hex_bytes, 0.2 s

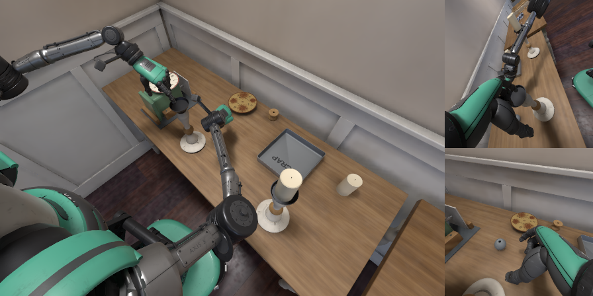R -87 677 582, -40 85 34, 68 2 73, 53, tips 15 1 125, 15 93 126, 6 43 74, -10 40 66, -21 39 59. L -259 499 543, -1 100 1, -91 -1 42, 61, tips 15 5 124, 15 -98 125, 7 -43 74, -10 -39 65, -22 -40 58. Base. Camera 794, -7 84 53, 100 8 0

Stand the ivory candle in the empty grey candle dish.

7C19EE66B87A6D276B7278008008008008008008008008008008008008008008008EEA028B48038107FB5E480080080080080080080080080080080080080080180C800800800
